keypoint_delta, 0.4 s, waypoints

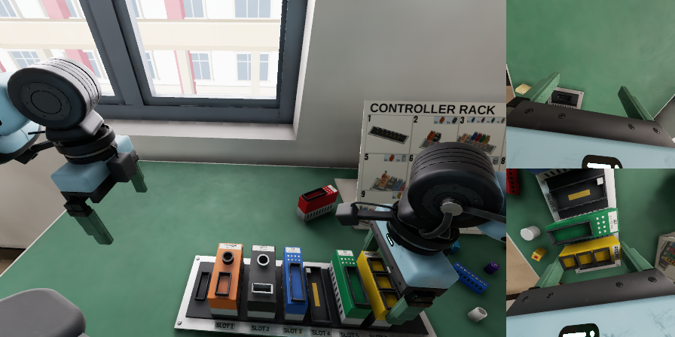R 209 359 174, 0 100 -1, 6 1 100, 95. L -231 292 268, 1 100 0, 7 -1 100, 110. Base. Camera 435, 0 60 80, 100 0 0

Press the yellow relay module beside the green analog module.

R500502499499501487501499517 L500500501 B500500500
